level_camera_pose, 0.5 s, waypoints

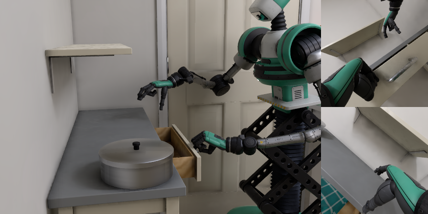R -49 299 1504, -45 87 -19, -80 -49 -35, 96, tips 15 -12 123, 24 106 124, 6 106 125, -10 40 66, -21 39 60. L 122 444 1268, -78 60 19, 58 80 -15, 0, tips 21 -44 80, 18 -43 123, 6 -43 74, -10 -40 66, -22 -39 60. Base. Camera 1211, 0 21 98, 100 2 0
R488575626455587481420451465096t500500500i500500500m500500500r500500500l500500500 L530611567422560519558580485000t500500500i500500500m500500500r500500500l500500500 B500500500

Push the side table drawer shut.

R487575626455587481420451465096t500501500 L517611565422560519558580485000t500499500i496479505l501501501
